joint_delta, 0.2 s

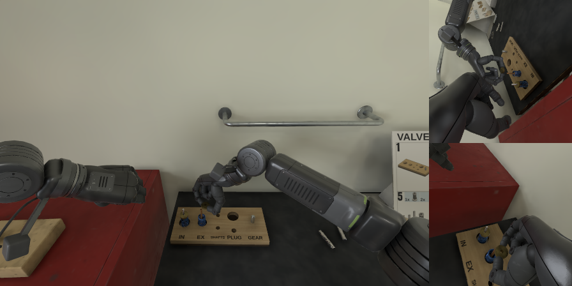R joints 87 11 -72 74 86 -63 12, 548 109 81, -25 18 -95, 62 79 -1, 10, tips 17 28 106, 18 62 108, 6 44 67, -10 42 60, -22 41 54. L joints 92 79 -68 125 93 -55 -43, 470 264 167, 56 12 -82, -21 98 0, 9, tips 15 -30 124, 15 -64 126, 7 -44 74, -10 -40 66, -21 -39 60. Torso joints 192. Base. Head 9 20. Camera 164 16 503, 87 14 -48, 15 -99 -2

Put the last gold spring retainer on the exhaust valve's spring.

R499485496493489506507497t499501500i500497498m500500500l500500500 L500500500500500500500499t500500500i500500499m500500500r500500500l500500500
